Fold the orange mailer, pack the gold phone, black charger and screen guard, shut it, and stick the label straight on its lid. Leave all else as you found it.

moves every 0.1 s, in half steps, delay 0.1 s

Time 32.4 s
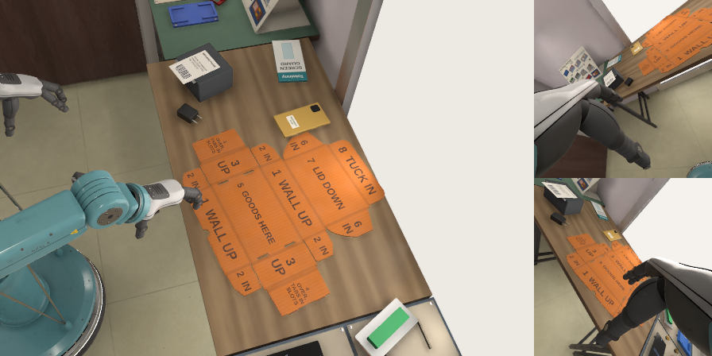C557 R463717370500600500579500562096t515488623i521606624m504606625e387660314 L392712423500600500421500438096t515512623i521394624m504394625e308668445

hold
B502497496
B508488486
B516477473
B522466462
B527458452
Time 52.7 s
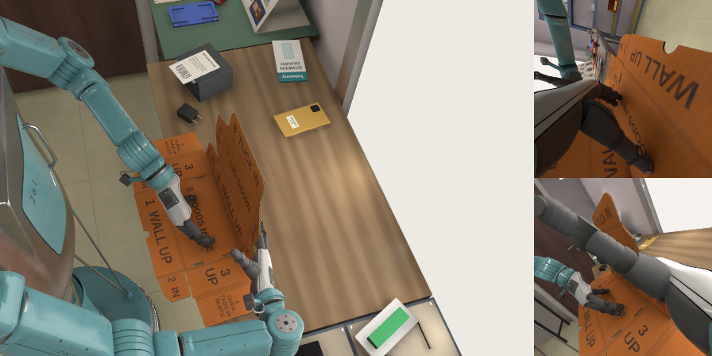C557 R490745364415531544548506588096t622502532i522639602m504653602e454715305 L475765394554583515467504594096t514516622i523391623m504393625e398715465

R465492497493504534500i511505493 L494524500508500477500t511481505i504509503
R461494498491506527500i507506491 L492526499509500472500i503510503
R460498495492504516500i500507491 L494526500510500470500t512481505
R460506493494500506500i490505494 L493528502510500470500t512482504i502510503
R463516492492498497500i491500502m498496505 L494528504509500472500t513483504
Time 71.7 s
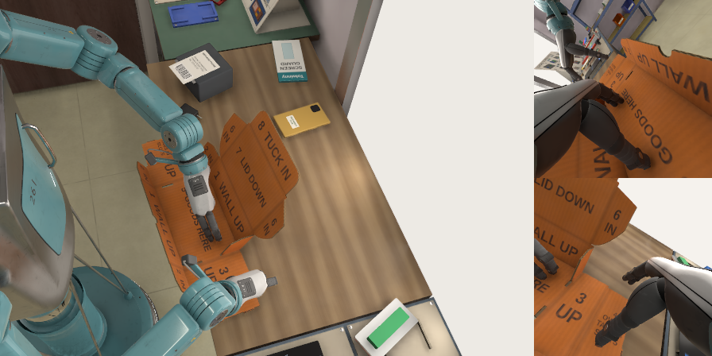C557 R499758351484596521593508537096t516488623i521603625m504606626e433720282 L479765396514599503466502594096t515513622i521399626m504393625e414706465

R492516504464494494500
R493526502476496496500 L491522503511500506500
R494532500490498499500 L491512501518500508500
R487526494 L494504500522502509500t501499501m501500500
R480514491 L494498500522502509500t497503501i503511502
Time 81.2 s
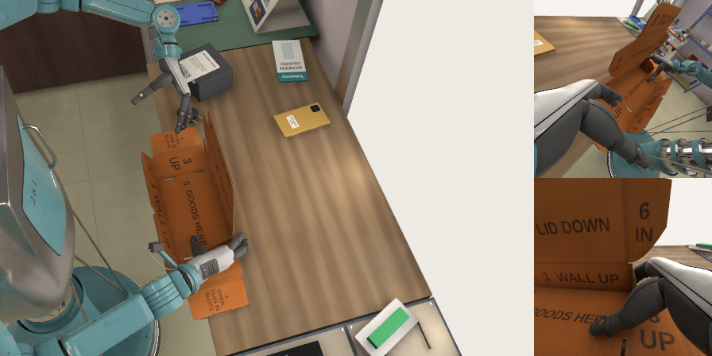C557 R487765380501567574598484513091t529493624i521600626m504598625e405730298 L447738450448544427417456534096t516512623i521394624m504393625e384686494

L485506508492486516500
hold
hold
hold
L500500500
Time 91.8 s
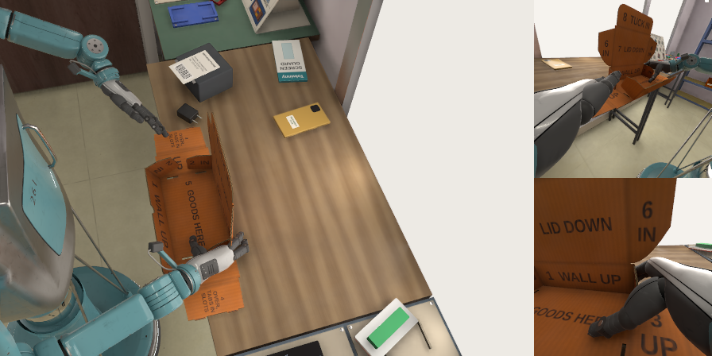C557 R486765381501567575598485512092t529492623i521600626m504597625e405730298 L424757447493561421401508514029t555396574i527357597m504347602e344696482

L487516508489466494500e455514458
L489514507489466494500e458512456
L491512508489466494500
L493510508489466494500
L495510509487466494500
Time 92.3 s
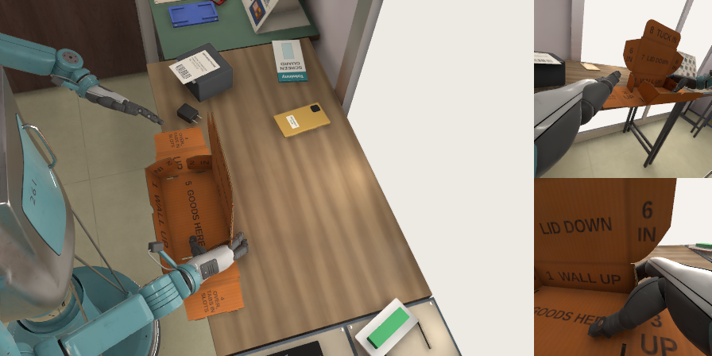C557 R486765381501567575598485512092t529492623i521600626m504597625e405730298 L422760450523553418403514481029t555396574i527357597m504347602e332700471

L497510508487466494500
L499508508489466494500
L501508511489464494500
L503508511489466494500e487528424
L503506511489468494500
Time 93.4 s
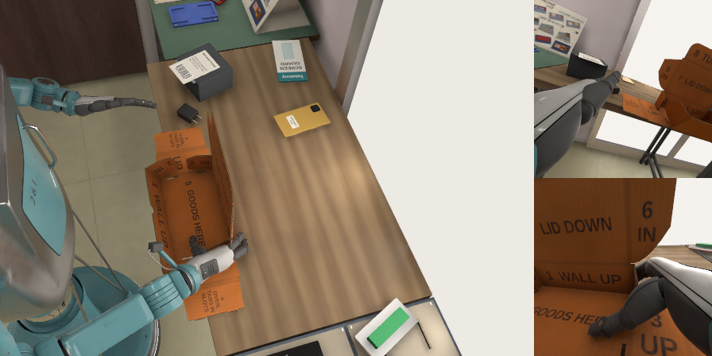C557 R486765381501567575598485512092t529492623i521600626m504597625e405730299 L423762454561538430422515440029t555396574i527357597m504347602e324710444

Lt523532520i497516515m500512511
Lt515562538i496525521m500526518
Lt482586546i495532521m500536518
Lt446585533i497523514m500532512
Lt449559514m500521506
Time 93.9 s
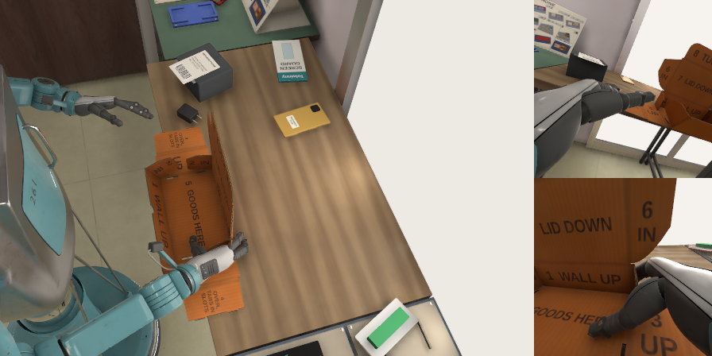C557 R486765381501567575598485512092t529492623i521600626m504597625e405730299 L423762454561538430422515440069t565466618i522386621m504378622e324710444

Lt464530500m500510502
Lt485514497i500502501
Lt491506498
Le504508482
Le508516465
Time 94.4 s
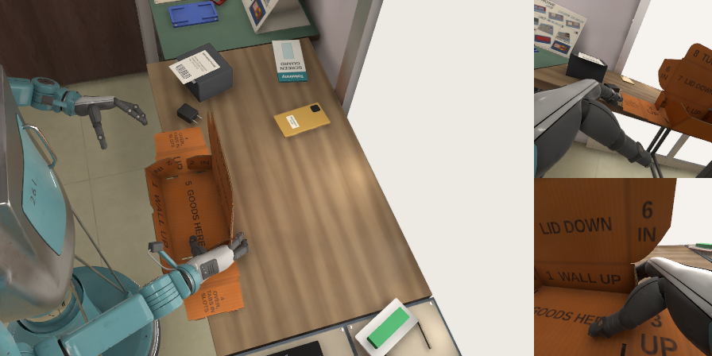C557 R486765381501567575598485512092t529492623i521600626m504597625e405730299 L423762454561538430422515440096t518511623i521395624m505393625e324710444

L502500501e513522456
Le515522454
Le514518463
hold
hold
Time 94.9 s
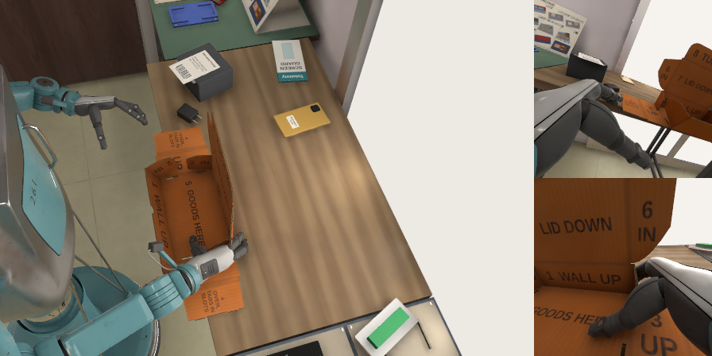C557 R486765381501567575598485512092t529492623i521600626m504597625e405730299 L423762454561538430422515440096t515512623i521395624m505393625e327715434

hold
L515526507500504500500
L525554513500508500500
L527562507
L518554496
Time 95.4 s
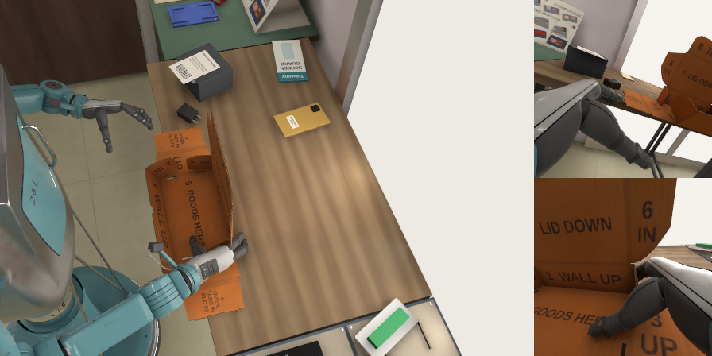C557 R487765381501567574598485512092t529492623i521600626m504597625e405730299 L426769455559537428420515443096t515512623i521395624m505393625e333718436

L515536480
L516520470
L516508465
L513498466e492496493
L509478478504500501500
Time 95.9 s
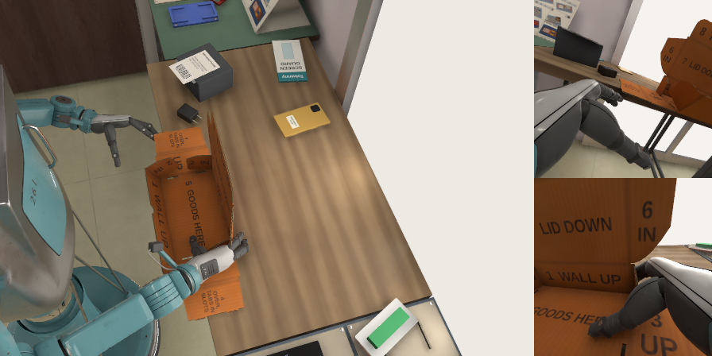C557 R487765381501567575598485512092t529492623i521600626m504598625e405730299 L430776449558538428420515443096t515512623i521395624m505393625e339723433

L503458491506500502500
L502448494508498501500
L504446495511498499500
L508448490513498498500i500499500
L509452484516498497500
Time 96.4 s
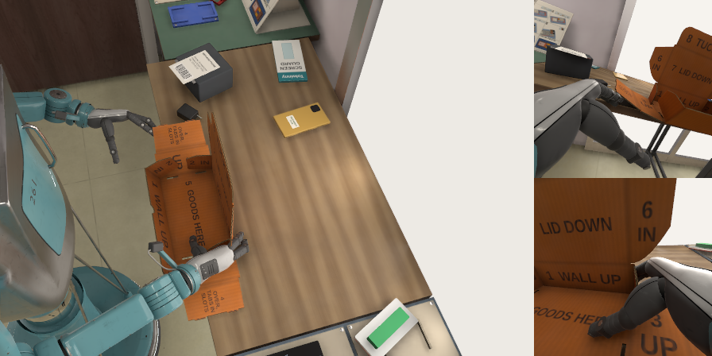C557 R487765381501567575598485512092t529492623i521600626m504597625e405730299 L431765446559543432420519443096t515512623i521395625m505393625e331718433

L511456478519498494500e475482494
L513460475521498492500e479486493
L515464473522500490500i501497499e489492484
L518466470521500488500e495496484
L521470469521502488500e497498491
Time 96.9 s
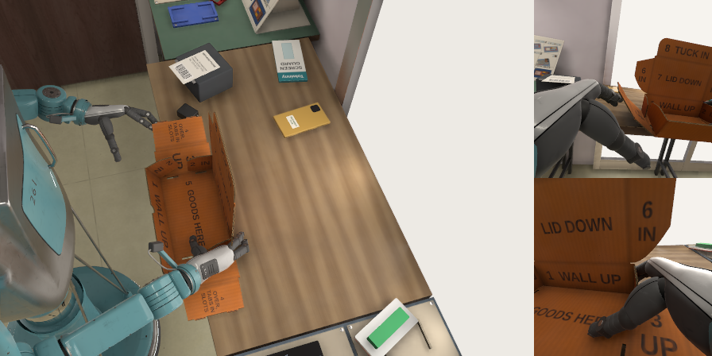C557 R487765381501567575598485512093t529492623i521601625m504598625e405730299 L435754440563551441422534447096t515512623i521395624m505393625e325714430

L521476467521504486500e500502494
L523480463521506486500e505504491
L523484461520506485500e508506488
L522488459519506487500
L522492459519506487500i501500500
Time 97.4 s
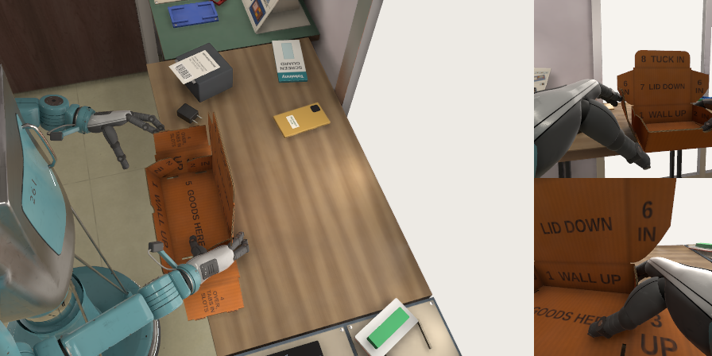C557 R487765381501567575598485512092t529492623i521601625m504598625e405729299 L440748431567554449426553458096t515512623i521393624m505393625e326714428

L523494457517508487500
L525500458514506490500
L523502461511500499500i501500500
L521502469506496506500
L525502483503498509500i501501500
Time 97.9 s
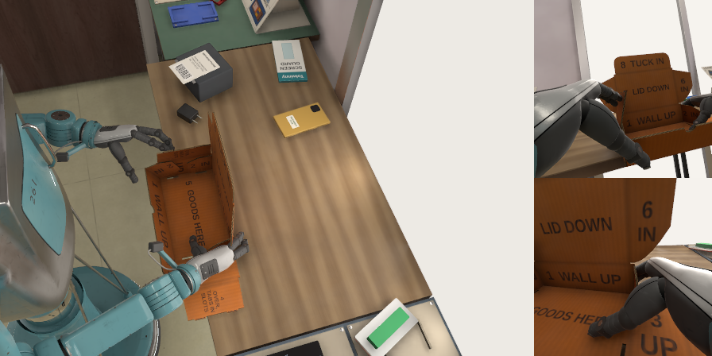C557 R487765381501567575598485512092t529492623i521601625m504598625e405729299 L446748420570556455429562468096t515512623i521393624m505393625e330717420

L532502498504504508500e515514575
L536502506504508508500i500502501e525514603
L536502506504508508500i500502501e532508612
L537502504504508508500e536508575
L537504504504508508500i500503501e537516516
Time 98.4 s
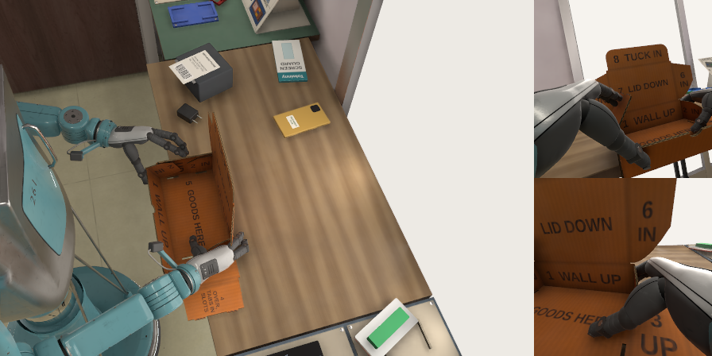C557 R487765381501567574598485512092t529492623i521601625m504598625e405730299 L454748419564562454424559473096t515512623i521393624m505393625e335719438

L532508500507510511500e533522475
L523512495513512513500t500499500
L515518492516512514500
L512522489516510516500
L509528490514508515500i500501500e521510480
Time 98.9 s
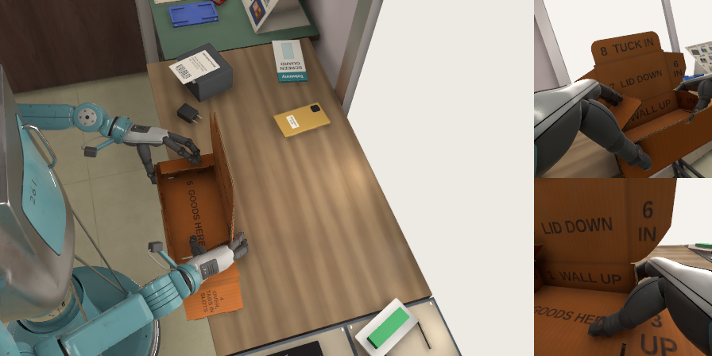C557 R487765381502567575598484512092t529492623i521601625m504598625e405730299 L460751418553572455416553486096t516513622i522395624m505393625e343724436

L507530492515506513500t499498501e516508495
L501528496515508511500i500499500m499502501e512504508
L497522501517512512500i500498500
L494510506522520511500
L492504512526526511500m500504501
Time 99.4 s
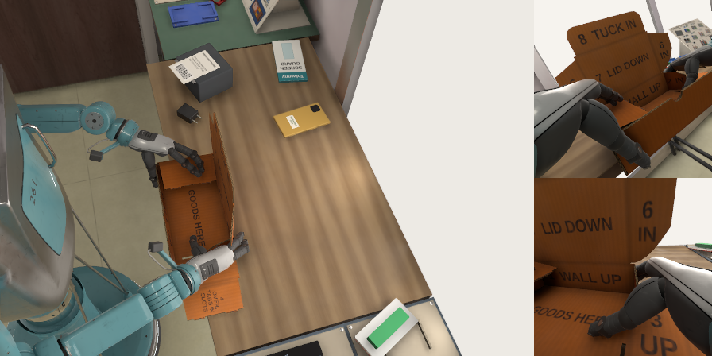C557 R487765381502567575598484512092t529492623i521601625m504598625e405730299 L460757418542583463411545500096t515512623i522394624m504391625e347725435

L491500516526528511500m500505501
L493498515523530512500
L496496513522532511500t500501500m499507502
L499496515520532509500
L501494517520532509500
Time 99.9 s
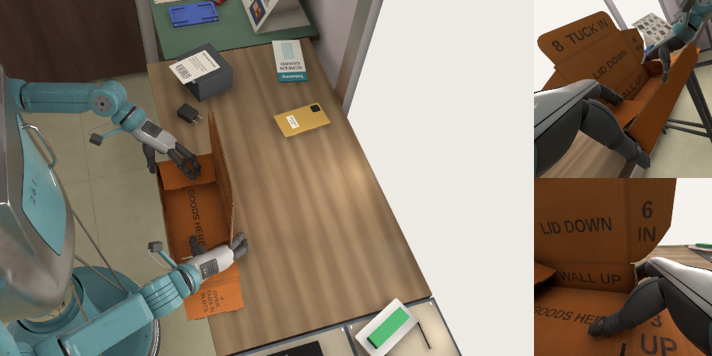C557 R486765381501567575598484512092t529492623i521601625m504598625e405730299 L457756422525593474412534533096t515512623i521396625m504391625e353724450

L501496515520532509500m500507501
L504498514519532506500
L506500515516532503500m500507500
L506502513514532502500
L506502513512532502500
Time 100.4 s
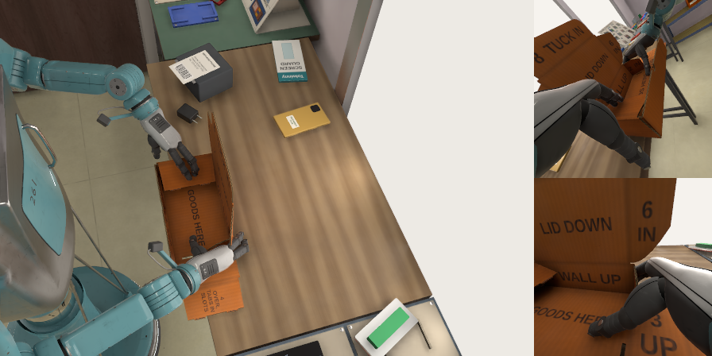C557 R486765381501567575598484512092t529492623i521601625m504598625e405730299 L458755426515598484425522563096t515512623i521396625m504394625e364720464

L509502511512534502500m501505501e543490523
L509500511514534502500
L510500509514532502500m501504501
L512500508514532502500m501503501
L512500508514532502500
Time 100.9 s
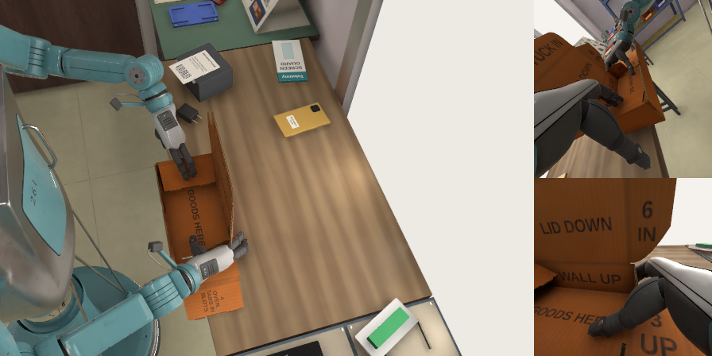C557 R486765381501567574598484512092t529492623i521601625m504598625e405730299 L460755429511599492448512584096t515512623i521396625m504396625e375716470

L513500506514532502500
L511502504514532502500m501502500
L511500504514530502500m501501500
L508500503509520503500
L504502501i500498499
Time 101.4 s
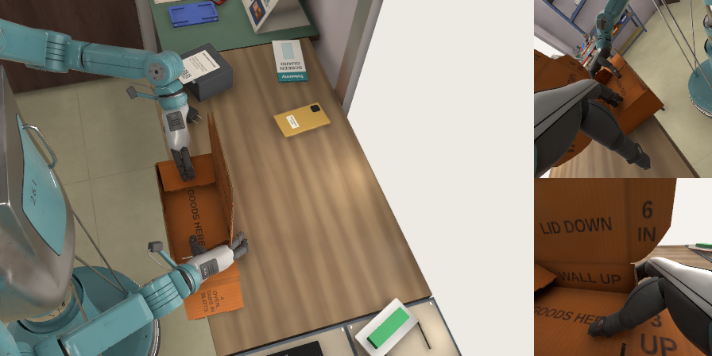C557 R486765381501567575598484512092t529492623i521601625m504598625e405730299 L463754431509600502473501596096t515512623i521395624m504396625e387713472

Lm501500500
Lm501499500
Lt501494502i500499500m500499500
Lt502490502
Lt504478504
Lt503472503
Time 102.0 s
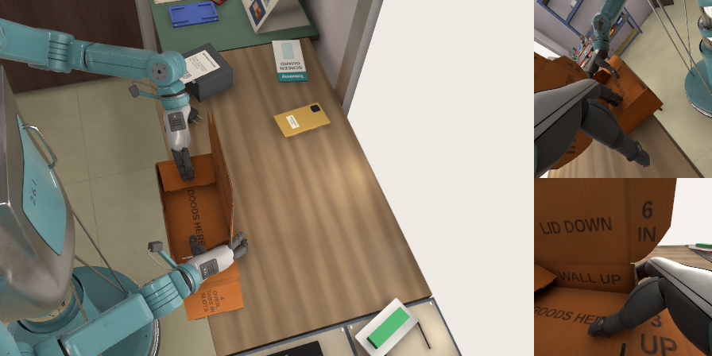C557 R486765381501567575598484512092t529492623i521601625m504598625e405730299 L463754431508600502475500597096t516508624i521394624m504395625e388713472

Lt503471501i501501500m500508500
Lt503472498i501500500m500515501
Lt503472495
Lt503474493
Lt503480493
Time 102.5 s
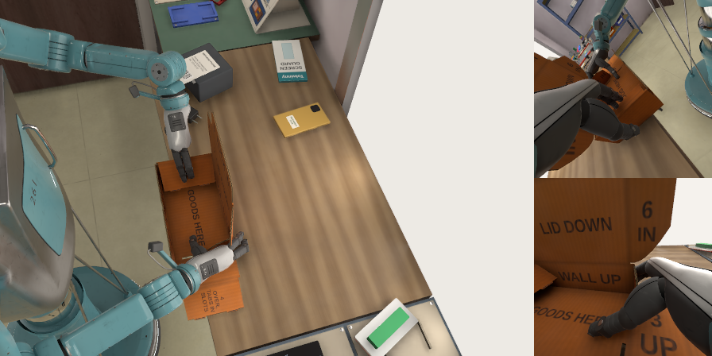C557 R486765381501567575598484512092t529492623i521601625m504598625e405730299 L463754431508600502475500597054t521467625i522394624m504402626e388713472

Lt502488495
Lt501493497
Lt500492496
Lt498491496
Lt497491495
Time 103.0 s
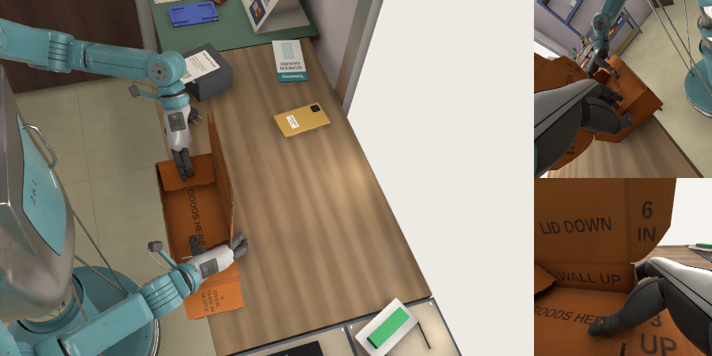C557 R486765381501567575598484512092t529492623i521601625m504598625e405730299 L463755431508600502475500597036t523450620i522394624m504404626e388713472

Lt497491495
Lt496492495
L503502499t496492495
L503512499
L502520501
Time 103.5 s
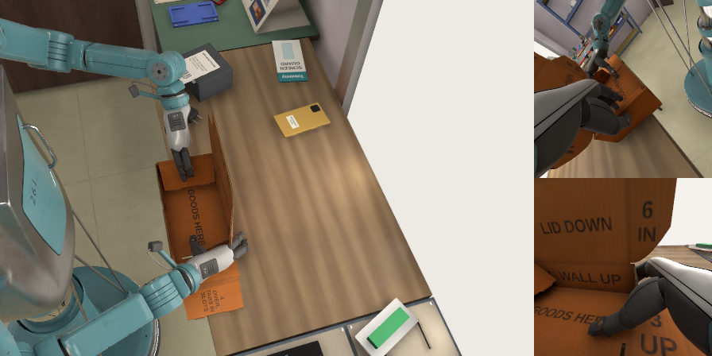C557 R486765381502567575598484512092t529492623i521601625m504598625e405730299 L463755431508600502475500597034t519448619i522394624m504404626e388713472

L503526499500500500500
L501528496
L501528496
L501524498
L501510496
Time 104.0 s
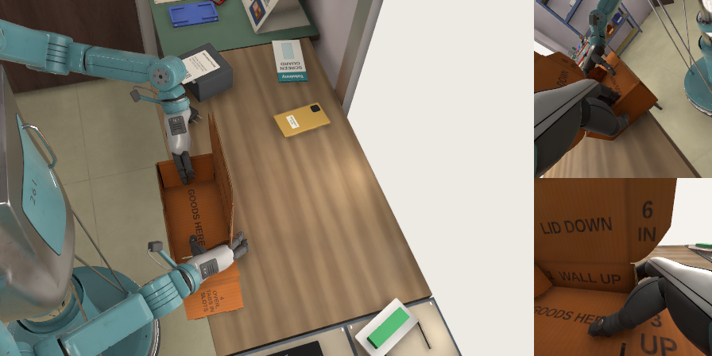C557 R486765381502567575598484512092t529492623i521601625m504598625e405730299 L463760432508600502475500597030t516446617i522394624m504407626e387714471

L501498496
L503496497
Lt501498500
Lt503496499
Lt504494497
